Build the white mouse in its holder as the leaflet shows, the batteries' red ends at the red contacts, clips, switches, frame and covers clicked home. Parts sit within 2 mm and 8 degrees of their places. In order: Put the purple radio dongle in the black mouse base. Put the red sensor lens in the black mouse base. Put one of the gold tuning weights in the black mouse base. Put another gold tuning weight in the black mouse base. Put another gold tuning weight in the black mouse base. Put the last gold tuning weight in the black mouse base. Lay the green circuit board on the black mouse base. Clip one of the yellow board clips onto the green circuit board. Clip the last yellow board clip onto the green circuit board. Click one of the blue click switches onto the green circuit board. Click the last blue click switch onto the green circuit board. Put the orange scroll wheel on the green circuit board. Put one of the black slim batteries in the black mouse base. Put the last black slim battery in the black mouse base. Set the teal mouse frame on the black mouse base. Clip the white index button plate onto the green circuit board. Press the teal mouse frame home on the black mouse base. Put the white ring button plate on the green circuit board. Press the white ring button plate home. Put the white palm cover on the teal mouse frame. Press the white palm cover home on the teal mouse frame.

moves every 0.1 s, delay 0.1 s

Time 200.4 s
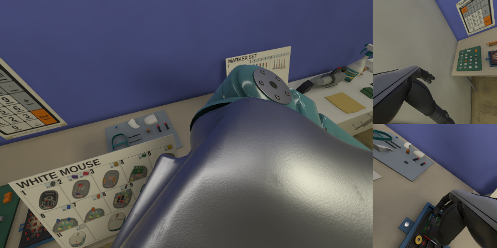C551 R531657336489599489467507594003t518533606i519558608m507545563e588574271 L377556156500600500594500465096t515512623i521394624m504394625e443551110 E431551

Rt500496500i500506500m500499503
Rt500498500i499505500m500500506
Rm500499507
Rm499500506
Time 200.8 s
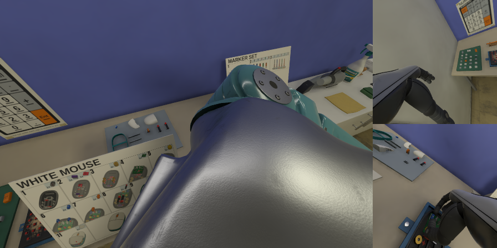C551 R531657336489599489467507594009t518529606i519563608m507544566e588574271 L377556156500600500594500465096t515512623i521394624m504394625e443551110 E431551

Rt499501500i499500499m499500505
hold
Rm500500502
hold
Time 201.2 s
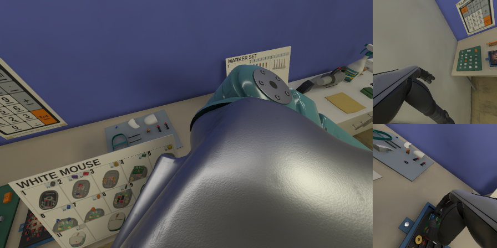C551 R531657336489599489467507594009t517530606i518565608m506544573e588574271 L377557156500600500594500465096t515512623i521394624m504394625e443551110 E431551

Rm500500501
hold
R500498500
R500496500501500499500
R499496499506499494500
R498497498511497489500e488510479
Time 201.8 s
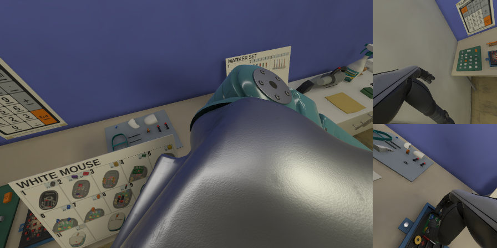C551 R531656336490599490467506594009t517530606i518565608m506543574e588574271 L377556156500600500594500465096t515512623i521394624m504394625e443551110 E431551

R498497498508498491500
hold
hold
hold
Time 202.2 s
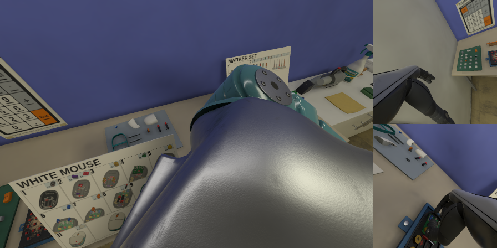C551 R531655336500600499466501594009t517530606i518565608m506543574e584577265 L377556156500600500594500465096t515512623i521394624m504394625e443551110 E431551

Rt500502500i500497500
Rt501504500i501495500
hold
Rt500503500i500495500
Rt500502500i500495500
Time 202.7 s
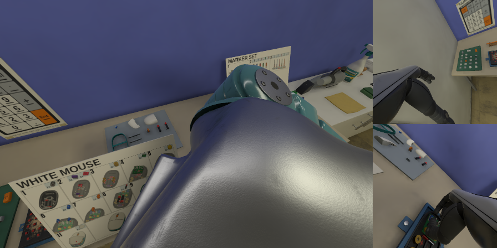C551 R531656336500600499466501594004t518533606i518561608m506543574e584577265 L377556156500600500594500465096t515512623i521394624m504394625e443551110 E431551

Ri501495500
Rt500502500i501495500
Rt500502500i501495500
Rt500503500i500496500
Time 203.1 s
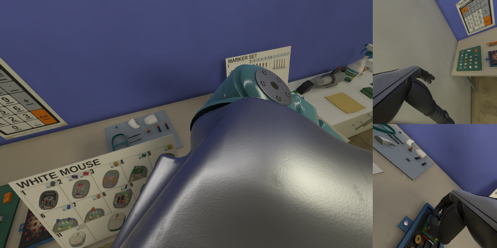C551 R531656336500600499466501594000t518535606i519555608m506543574e584577265 L377556156500600500594500465096t515512623i521394624m504394625e443551110 E431551

Rt500503500
Rt500503500
Rt500504500
Rt500505500
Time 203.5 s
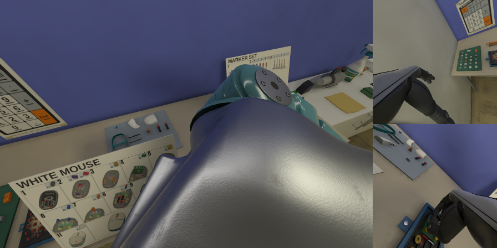C551 R531656336500600499466501594000t518538607i519552608m506543574e584577265 L377556156500600500594500465096t515512623i521394624m504394625e443551110 E431551

Rt500501499i500498499
Rt500501498i501496498m500500498
R500501500t500501498m500500497
R500504500m500500497e501500502
R500506499m500500497e502500504
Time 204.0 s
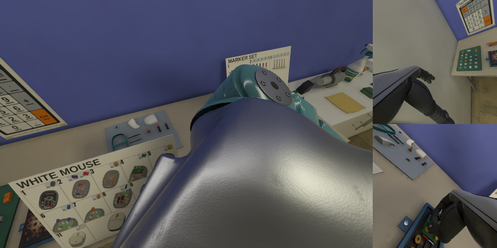C551 R531656336500600499466501594000t517540606i519551608m506543572e584577265 L377556156500600500594500465096t515512623i521394624m504394625e443551110 E431551

R500507499i500498499m500500497e502500504
R501509498500500500500t501504499i500497499m500500498e501501503
R502511498t501507497i501494497m500500498e499502502
R502512498t502509496i502492496m500500497
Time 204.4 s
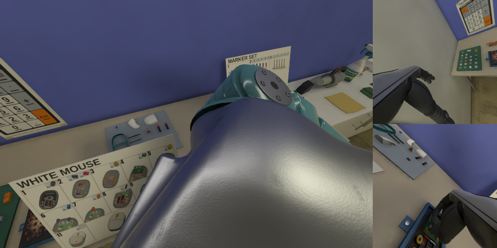C551 R530657336499600500465500594000t517539605i520550606m506544569e585577267 L377556156500600500594500465096t515512623i521394624m504394625e443551110 E431551

hold
Ri501492497m500500497
R502508498m500501497
R502504499
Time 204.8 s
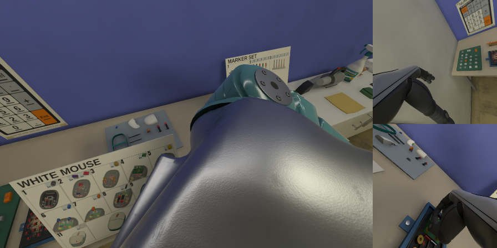C551 R530658337499600501465499594000t517539604i520550606m506544566e585577268 L377557157500600500594500465096t515512623i521394624m504394625e443551111 E431551

R501501499m500501498
R501498500
R500497500
R500496500
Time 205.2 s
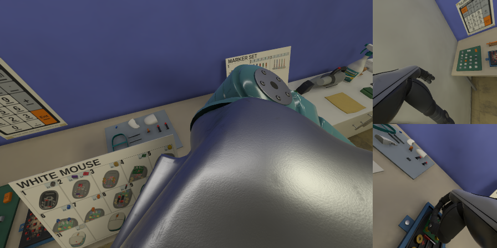C551 R531657336500600500465500594000t518540606i520550607m506545563e586576267 L377557156500600500594500465096t515512623i521394624m504394625e443551110 E431551

hold
hold
hold
Rt501507496i500494496m500500501
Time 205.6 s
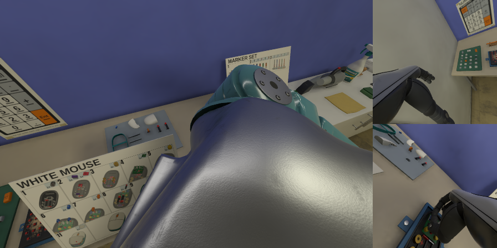C551 R531656336500600500465500594000t518540606i520550607m506545563e586575267 L377557156500600500594500465096t515512623i521394624m504394625e443551110 E431551

Rt501501499i500501499m500499505
Rt500493501i498509500m500499509
Rt500490501i497514501m500501508
Rt500492501m500500506
